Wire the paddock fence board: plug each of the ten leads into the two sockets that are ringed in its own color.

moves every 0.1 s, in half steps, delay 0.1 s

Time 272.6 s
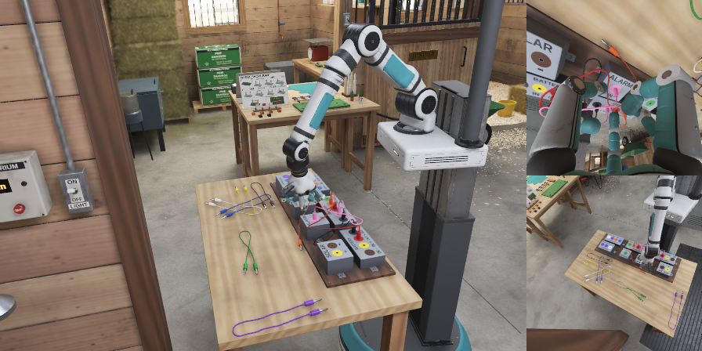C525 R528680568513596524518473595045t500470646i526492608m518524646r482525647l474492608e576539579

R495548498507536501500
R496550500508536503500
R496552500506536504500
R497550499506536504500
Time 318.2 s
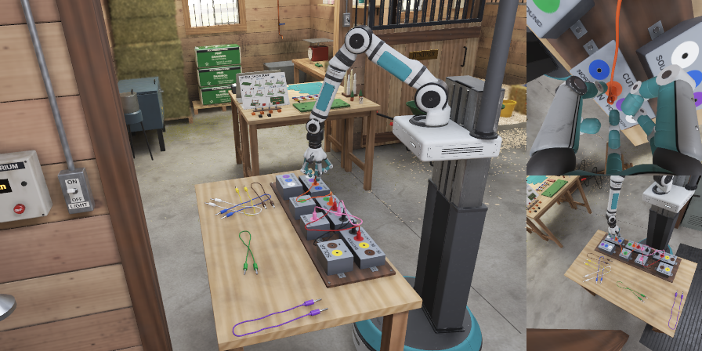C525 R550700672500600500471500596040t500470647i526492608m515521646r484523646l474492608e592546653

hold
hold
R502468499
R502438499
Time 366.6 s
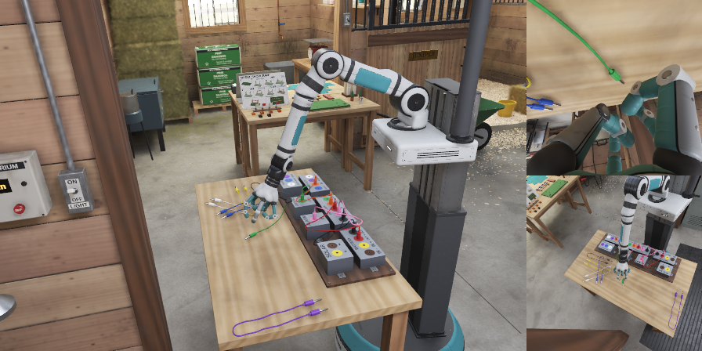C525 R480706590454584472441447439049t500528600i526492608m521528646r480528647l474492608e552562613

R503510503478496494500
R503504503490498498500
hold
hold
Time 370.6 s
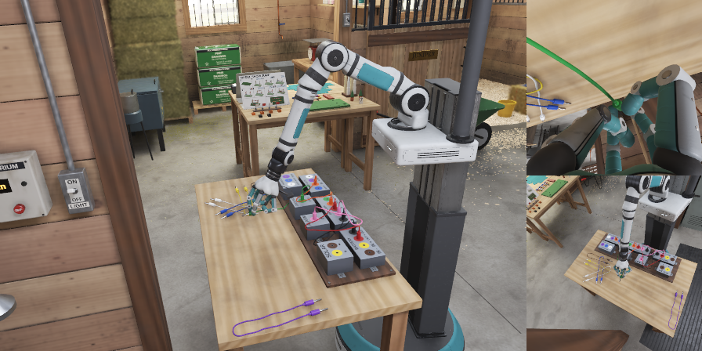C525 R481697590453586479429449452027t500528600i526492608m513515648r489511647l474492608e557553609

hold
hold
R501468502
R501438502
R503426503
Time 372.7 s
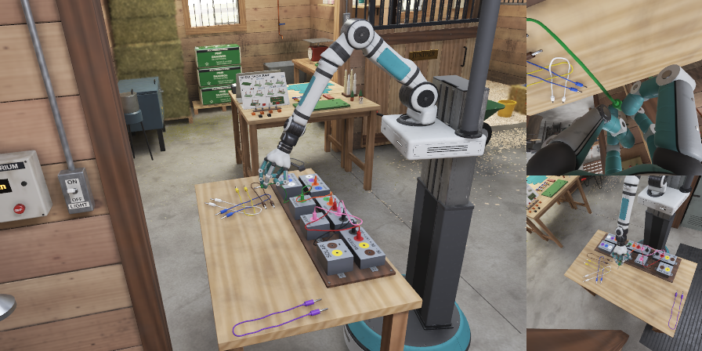C525 R496674604453586479429449452027t500528600i526492608m513515648r489511647l474492608e584537624

B489490500
hold
hold
hold
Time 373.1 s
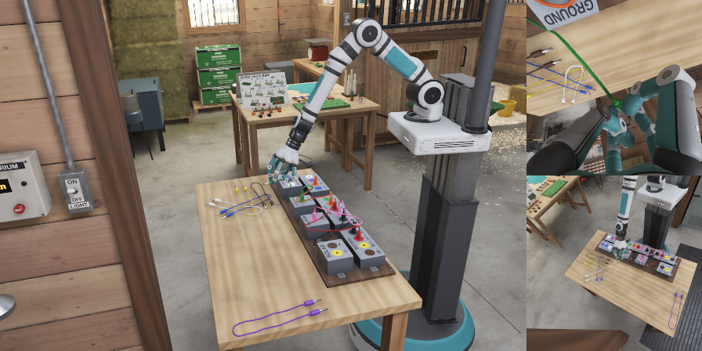C525 R502674610453586479429449452027t500528600i526492608m513515648r489511647l474492608e590538630

hold
hold
hold
hold
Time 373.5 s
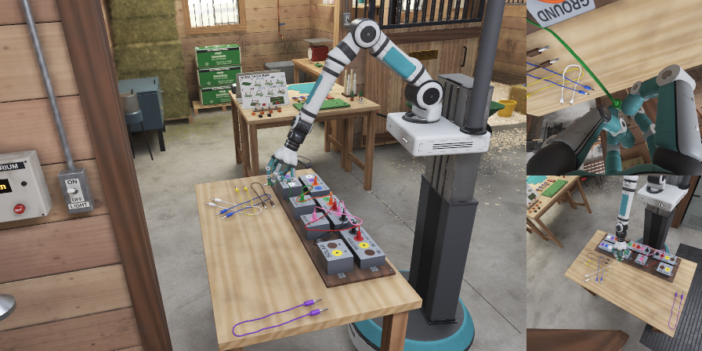C525 R502674609453586479429449452027t500528600i526492608m513515648r489511647l474492608e590537630

hold
hold
R521470508505514502500
R542446517512528502500
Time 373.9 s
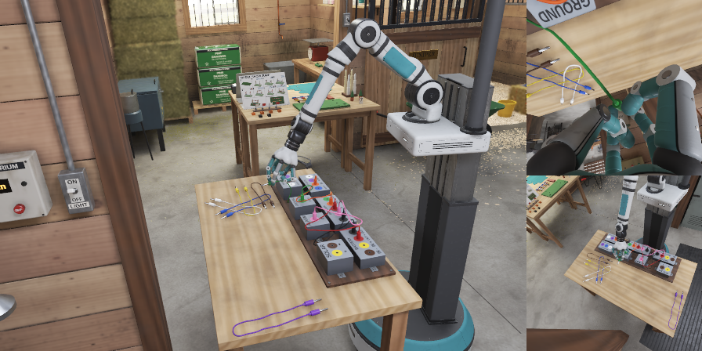C525 R502675609453586479429449451027t500528600i526492608m513515648r489511647l474492608e590537630

R557448521513532499500
R562466523512530493500
R563478525512530488500
R566484526510530483500
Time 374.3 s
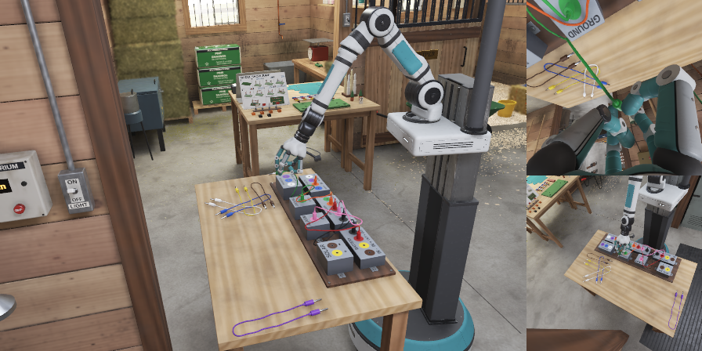C525 R512664614451587497419453464027t500528600i526492608m513515648r489511647l474492608e601527627

R568486527506532480500
R568488527504532479500
R564490527500530476500
R558494527498530475500
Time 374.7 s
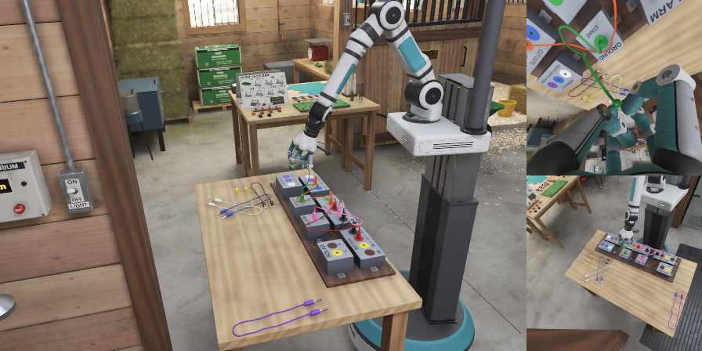C525 R528661620467594513406469485027t500528600i526492608m513515648r489511647l474492608e610522627

R552496525496528476500
R552496523491528475500
R548498521489528474500
R544500522488528477500
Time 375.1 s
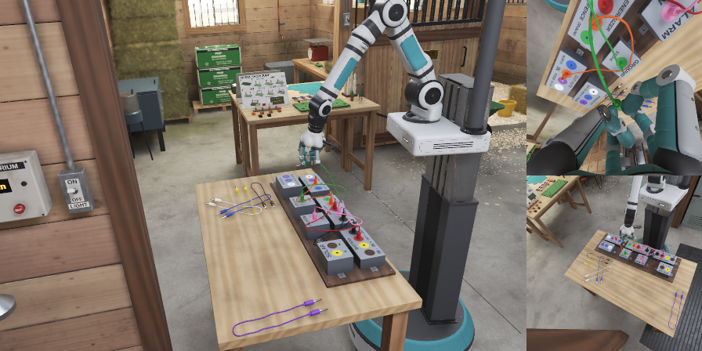C525 R539661625485598514401485504027t500528600i526492608m513515648r489511647l474492608e612521629

R542502521486526478500
R540502522483526477500
R537504521483526477500
R535506520482526479500
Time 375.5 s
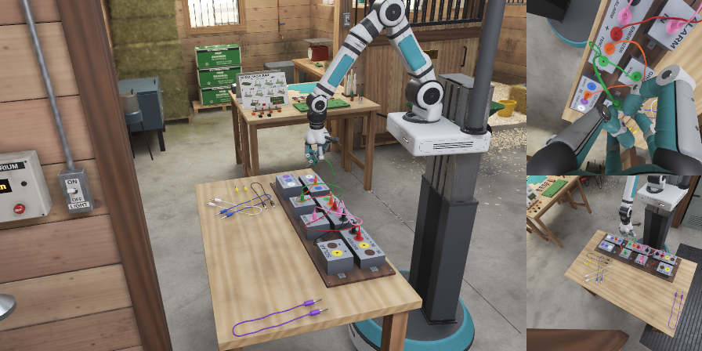C525 R549662628505600504403504525027t500528600i526492608m513515648r489511647l474492608e611521633

R534508518482526479500
R533510516480524480500
R529514516480524480500
R526520515479526481500
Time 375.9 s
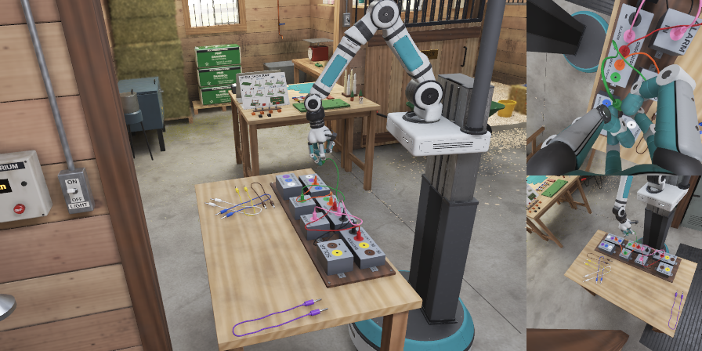C525 R556663631520597488412523541027t500528600i526492608m513515648r489511647l474492608e607523638

R518526512478526484500
R510530509478524484500
R505532507476522484500
R502532506476524484500
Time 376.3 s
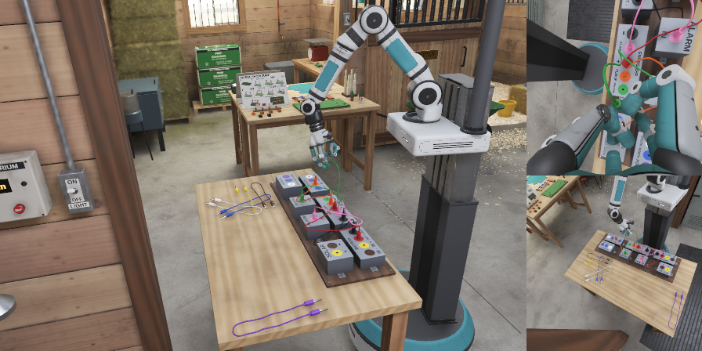C525 R560670633529589465427544552027t500528600i526492608m513515648r489511647l474492608e597531647

R502532504475524487500
R502532504475524487500
R504532505474524490500
R504532505474526491500
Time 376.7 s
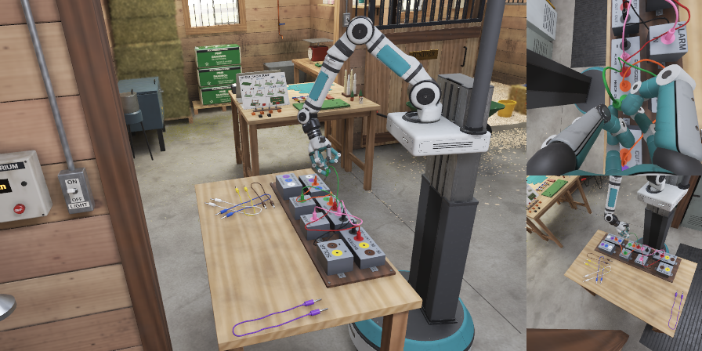C525 R560676633530579447440559554027t500528600i526492608m513515648r489511647l474492608e591538654

R503532503474526491500
R503532503474526491500
R503540503479520492500
R503552501491508493500
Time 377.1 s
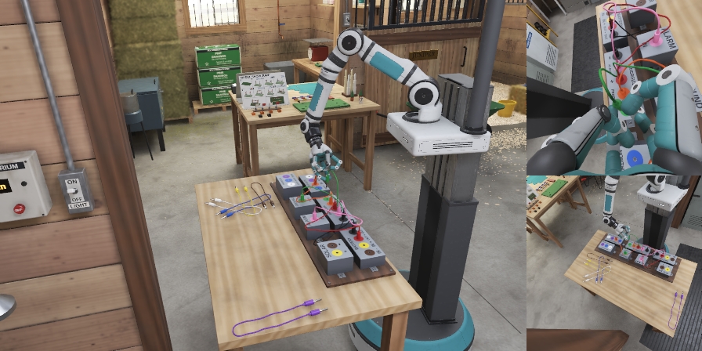C525 R560684633522563425457575551027t500528600i526492608m513515648r489511647l474492608e583553666

R502550499498502494500
R502536499498500496500
R503520501
hold
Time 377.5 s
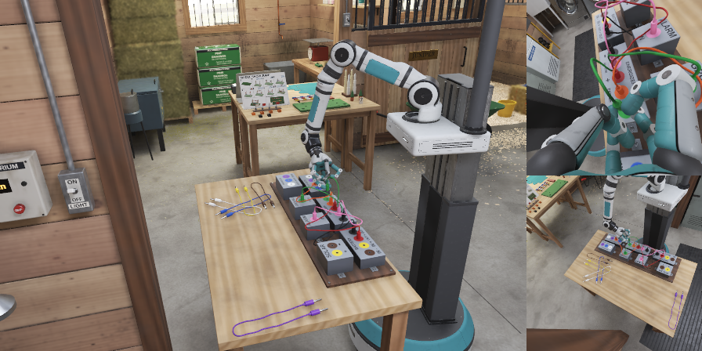C525 R560693633523559423461578549027t500528600i526492608m513515648r489511647l474492608e580561668

hold
R502498499
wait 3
R502498499
hold
hold
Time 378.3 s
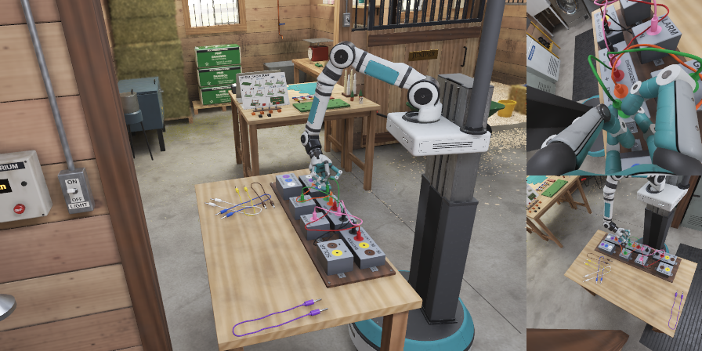C525 R560694633523559423461578549027t500528600i526492608m513515648r489511647l474492608e579562668

R500500500
R502500499501500502500
R504500498502500504500
R504502498
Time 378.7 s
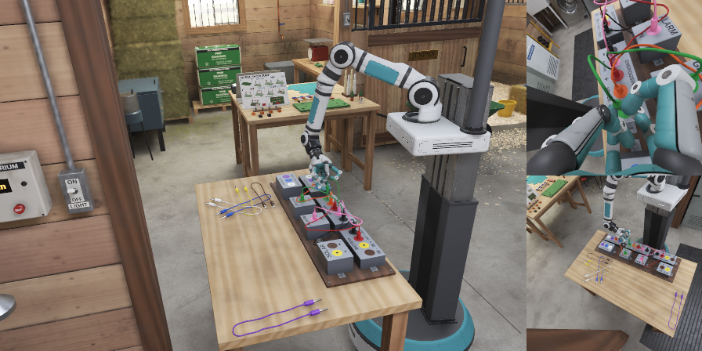C525 R560694633522560423460577549027t500528600i526492608m513515648r489511647l474492608e580561668

R503506501
R501508502
R500510500
R502512499
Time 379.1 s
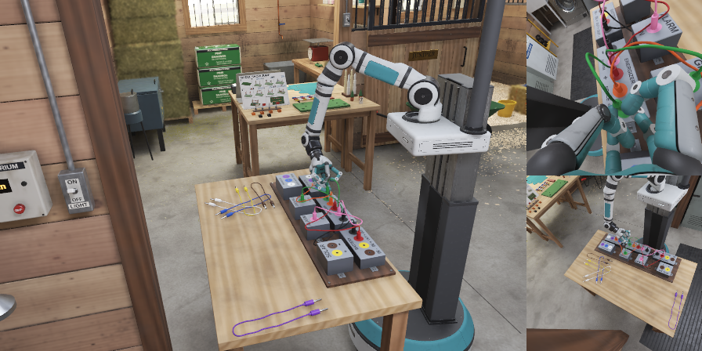C525 R560696633522560423460577549027t500528600i526492608m513515648r489511647l474492608e579563668

R504512498
R503506501
hold
hold
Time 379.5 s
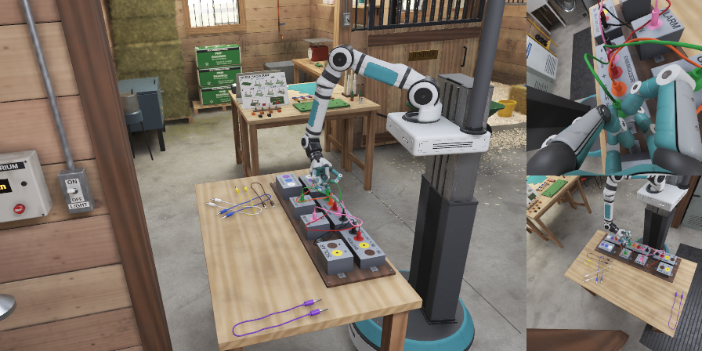C525 R560698633522560423460577549026t500528600i526492608m513515648r489511647l474492608e578564668

hold
R502498499m503505500r497505500
hold
Rm503505500r497505500
Rm503505500r497505500
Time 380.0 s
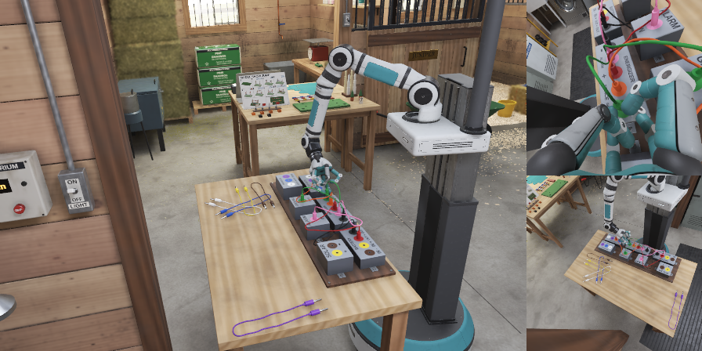C525 R560698633522560423460577549030t500528600i526492608m515517648r487513646l474492608e578564668

Rm504505500r497505500
Rm504506501r497505499
Rm503505500r498505500
Rm502504499r497507500
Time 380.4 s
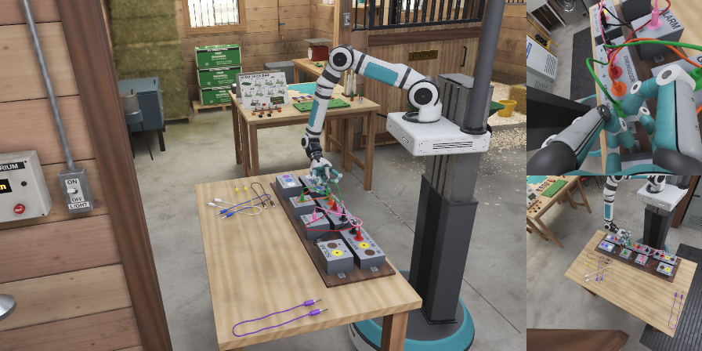C525 R560698633522560423460577549039t500528600i526492608m519523648r484518646l474492608e578564668

Rm501504499r497508501
Rm500502498r497507501
Rm500502499
Rr499502500
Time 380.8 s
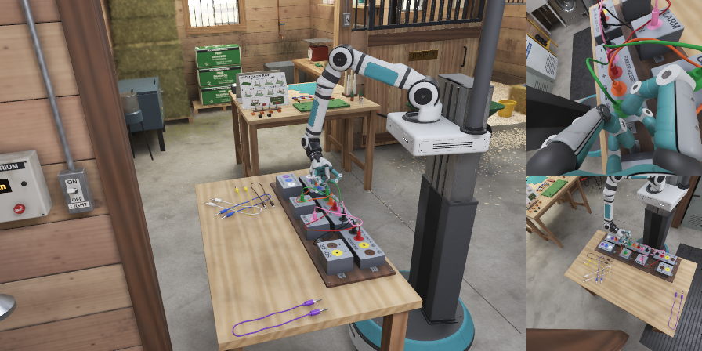C525 R560698633522560423460577549047t500528600i526492608m520527648r481526647l474492608e578564668

R502496499501500502500
R502484499511496506500
R502472499522494510500
R503472497530492513500
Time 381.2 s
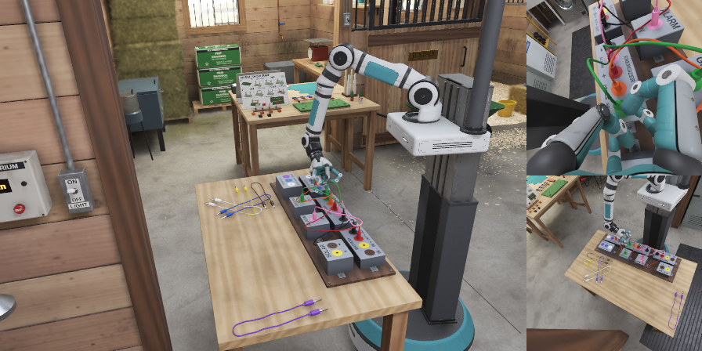C525 R560697633522563426458575551049t500528600i526492608m520528647r480528647l474492608e579561667

R503480497532490514500
R501482497532488514500
R501482497534490514500
R501482497535490515500
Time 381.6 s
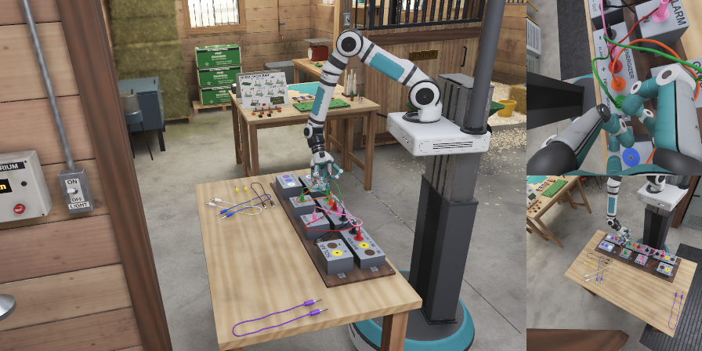C525 R560693633519581444447556563049t500528600i526492608m520528647r480528647l474492608e584547658

R501484497533490516500
R501484497532490514500
R501484497534490514500
R501484497534490514500
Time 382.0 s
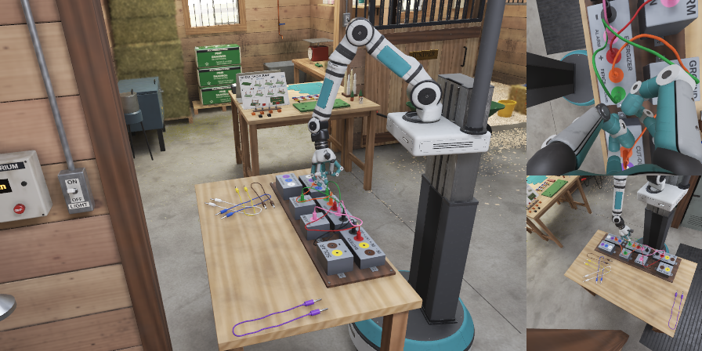C525 R560690633512594467437533570049t500528600i526492608m520528647r480528647l474492608e591537647

R501486497532490514500
R499486498532490514500
R499488498527492512500
R499492498517494508500
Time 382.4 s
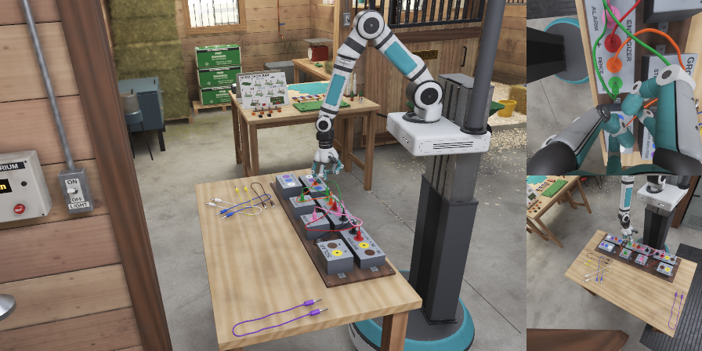C525 R559687633503600493429507570049t500528600i526492608m520528647r480528647l474492608e597531637

hold
hold
hold
hold
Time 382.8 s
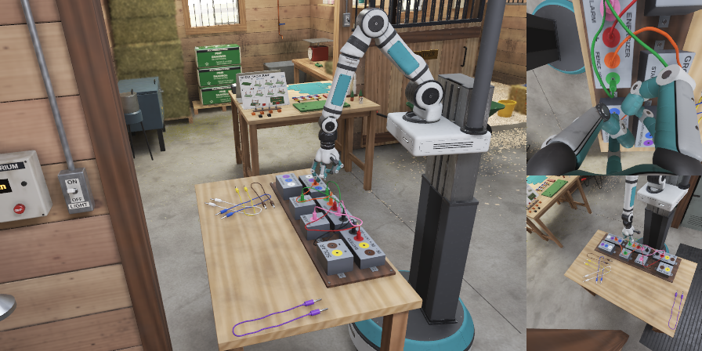C525 R558686633500600500427500568049t500528600i526492608m520528647r480528647l474492608e598529635

hold
R503500503
R504500505
hold
hold
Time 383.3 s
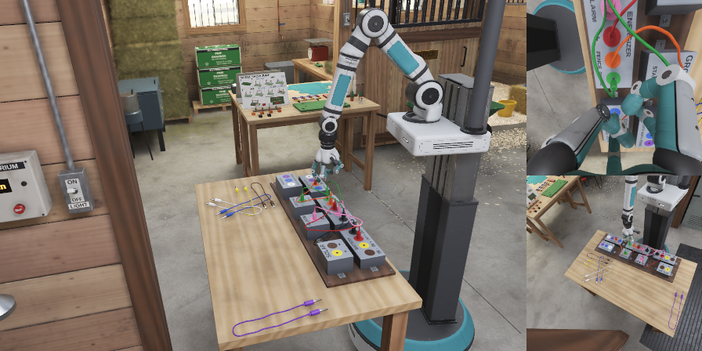C525 R559686633500600500427500569049t500528600i526492608m520528647r480528647l474492608e598530635

hold
Rt500489524m498497500r502497500
Rt500478535
Rt500482525m498497500
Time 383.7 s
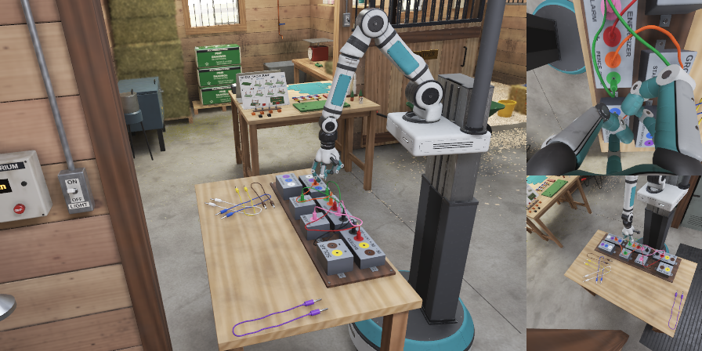C525 R559686633500600500427500569045t500524612i526492608m520527647r480527647l474492608e598530635

Rt500483512
Rt500483508
Rt500481510
Rt500480510
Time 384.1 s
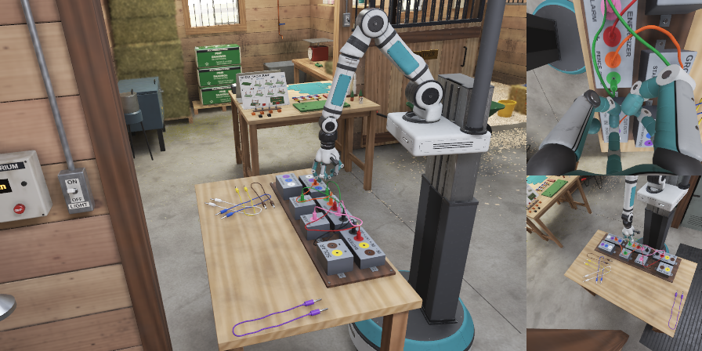C525 R559686633500600500427500569027t500497636i526492608m518525647r482525647l474492608e598530635

Rt500482505
Rt500484503
hold
hold
